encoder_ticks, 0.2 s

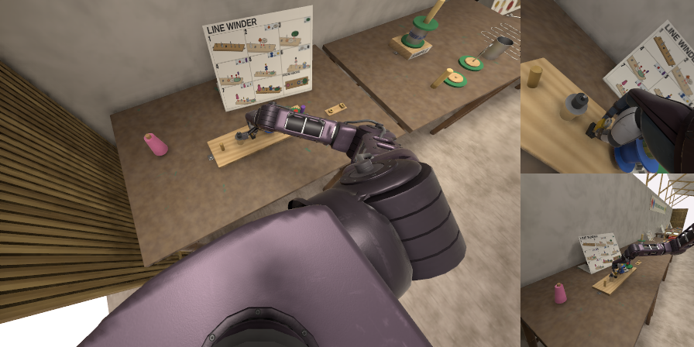R joints 25 49 -46 106 20 -63 52, 496 -225 59, 4 -2 -100, 100 -6 4, 6, tips 13 27 104, 14 52 106, 6 38 53, -9 36 47, -18 35 42. Torso joints 754. Base. Head -30 66. Camera 102 -32 632, 35 -20 -91, -50 -87 0
2332,2608,1529,3257,2281,1335,2645,6,13,27,104,14,52,106,6,38,53,-9,36,47,-18,35,42,754,0,0,2048,1707,2797

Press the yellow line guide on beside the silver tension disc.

2326,2604,1527,3247,2273,1346,2646,0,15,36,101,15,42,103,6,38,53,-9,36,46,-18,35,42,754,0,0,2048,1707,2797
